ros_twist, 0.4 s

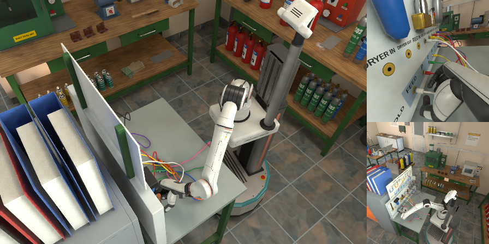R 698 356 65, 65 15 -74, 22 -98 0, 12, tips 24 43 155, 24 91 157, 9 62 103, -14 57 93, -31 56 84. Base. Camera 831 953 1409, -26 -58 -77, -92 39 1

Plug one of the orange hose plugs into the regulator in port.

twist: {linear: {x: -0.095, y: -0.021, z: 0.076}, angular: {x: 0.00, y: 0.00, z: 0.00}}
gripper: {position: 0.012}
thumb: {thumb_x: 0.000, thumb_y: 0.000, thumb_z: 0.000}
index: {index_x: 0.000, index_y: 0.000, index_z: 0.000}
middle: {middle_x: 0.000, middle_y: 0.000, middle_z: 0.003}
ring: {ring_x: 0.000, ring_y: 0.000, ring_z: 0.000}
little: {little_x: 0.000, little_y: 0.000, little_z: 0.000}
cmd_vel: {linear: {x: 0.000, y: 0.000}, angular: {z: 0.000}}
